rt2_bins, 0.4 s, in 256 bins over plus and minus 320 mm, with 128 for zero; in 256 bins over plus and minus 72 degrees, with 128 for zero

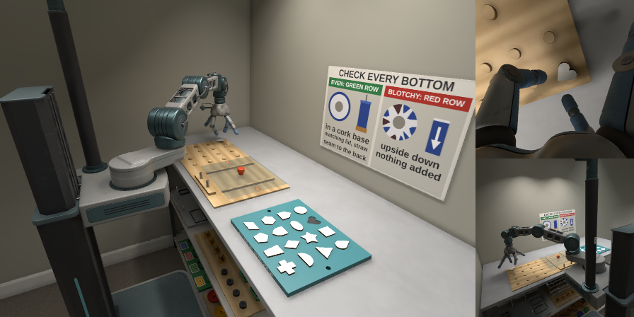R 575 456 85, -1 -1 -100, 93 37 -1, 41, tips 0 -30 158, 124 0 138, 0 30 158, -124 0 138. Base. Camera 25 -924 558, 39 83 -40, 90 -43 -1

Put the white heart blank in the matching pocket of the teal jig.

0 129 137 127 129 128 129 190 128 128 128 128 128 128 128 128 128 128 128 128 128 128 128
